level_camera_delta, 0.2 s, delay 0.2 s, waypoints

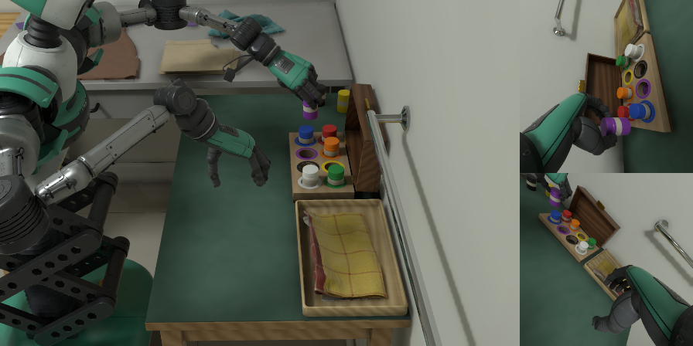R -60 735 1028, 0 100 -1, 97 0 26, 63, tips 15 8 124, 21 86 125, 4 86 125, -13 87 122, -27 89 109. L 106 770 1396, 51 82 27, -57 9 82, 29, tips 15 -25 124, 23 -68 125, 6 -69 125, -10 -43 56, -22 -42 51. Base. Camera 898, -1 58 82, 100 2 0

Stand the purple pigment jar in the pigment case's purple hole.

R500501500500500499501t500500500i500500500m500500500r500501500l500500500 L494501468500496500486t500483496i499507498m500509497r500500500l501501501 B500500500
